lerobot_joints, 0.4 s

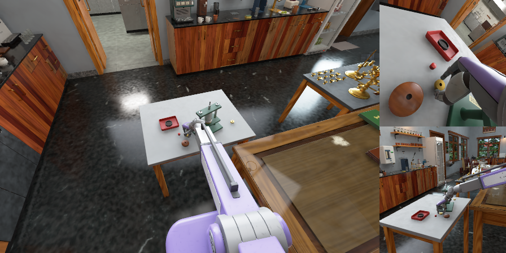R joints 3 69 144 24 -37 -40, 731 25 18, 0 0 -100, 93 37 0, 13, tips 15 25 122, 16 71 123, 6 36 87, -9 31 78, -19 32 70. Torso joints 703. Base. Head -12 49. Camera 33 155 920, 64 -14 -75, -21 -98 0
{"j1.pos": 3.0, "j2.pos": 69.0, "j3.pos": 143.8, "j4.pos": 24.5, "j5.pos": -37.0, "j6.pos": -40.1, "grip.pos": 14, "thumb_x.pos": 15.1, "thumb_y.pos": 25.2, "thumb_z.pos": 122.1, "index_x.pos": 15.5, "index_y.pos": 70.8, "index_z.pos": 123.0, "middle_x.pos": 6.5, "middle_y.pos": 36.0, "middle_z.pos": 86.7, "ring_x.pos": -8.9, "ring_y.pos": 31.2, "ring_z.pos": 78.1, "little_x.pos": -18.6, "little_y.pos": 32.1, "little_z.pos": 70.3, "t1.pos": 702.7, "forward.pos": 0.0, "left.pos": 0.0, "turn_left.pos": 0.0, "pan.pos": -12.2, "tilt.pos": 49.0}

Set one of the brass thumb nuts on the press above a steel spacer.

{"j1.pos": 3.0, "j2.pos": 68.9, "j3.pos": 144.1, "j4.pos": 24.6, "j5.pos": -37.0, "j6.pos": -40.2, "grip.pos": 0, "thumb_x.pos": 15.1, "thumb_y.pos": 30.6, "thumb_z.pos": 122.1, "index_x.pos": 15.5, "index_y.pos": 62.3, "index_z.pos": 122.0, "middle_x.pos": 6.5, "middle_y.pos": 36.3, "middle_z.pos": 87.3, "ring_x.pos": -8.8, "ring_y.pos": 31.1, "ring_z.pos": 77.0, "little_x.pos": -17.4, "little_y.pos": 32.8, "little_z.pos": 70.4, "t1.pos": 702.8, "forward.pos": 0.1, "left.pos": -0.1, "turn_left.pos": 0.0, "pan.pos": -12.2, "tilt.pos": 48.9}
